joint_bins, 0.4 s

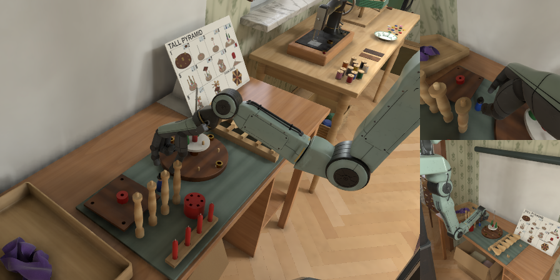R joints -15 8 99 16 -67 9, 599 237 98, -5 35 -94, 98 22 3, 18, tips 20 30 148, 20 82 150, 8 52 89, -13 48 80. Torso joints 703. Base. Camera 30 777 821, 48 -62 -62, -75 -66 8

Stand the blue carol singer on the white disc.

124 128 114 127 140 127 40 128 128 128 128 128 128 128 128 128 128 128 128 128 128 128 128
